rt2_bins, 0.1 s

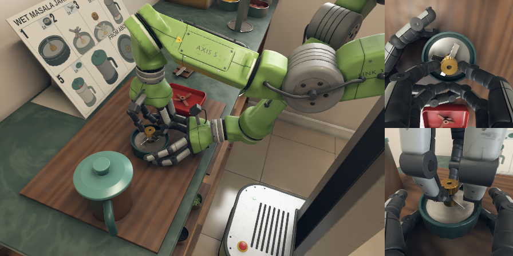R 485 245 40, 90 36 -26, 37 -93 -1, 126, tips 18 -73 147, 18 70 148, -18 55 146, -18 -51 146. L 496 230 75, 0 -1 -100, 100 -1 0, 26, tips 19 21 147, 18 -21 147, -18 -9 143, -18 8 142. Base. Camera 262 664 568, 20 -67 -71, -93 -35 7

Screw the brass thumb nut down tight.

0 128 128 128 128 128 128 0 128 128 128 128 128 128 128 128 128 128 128 128 131 130 128 128 129 174 186 128 128 128 128 128 128 128 125 130 128 132 130 128 128 128
